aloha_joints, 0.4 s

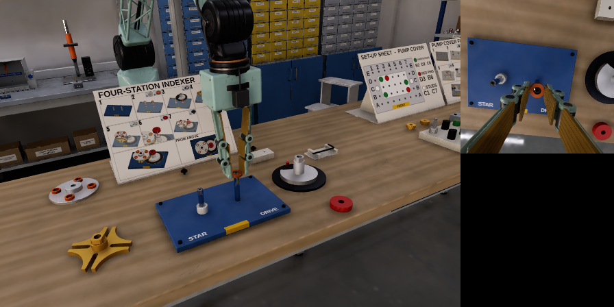R joints -7 40 101 0 39 7, 808 95 119, 0 0 -100, 0 100 0, 31. Torso joints 100. Camera 1469 -189 494, -84 34 -43, 41 91 -6
[-0.120, 0.704, 1.759, 0.005, 0.683, 0.116, 0.18, 0.100]

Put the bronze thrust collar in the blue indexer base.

[-0.120, 0.710, 1.762, 0.004, 0.673, 0.119, 0.11, 0.100]
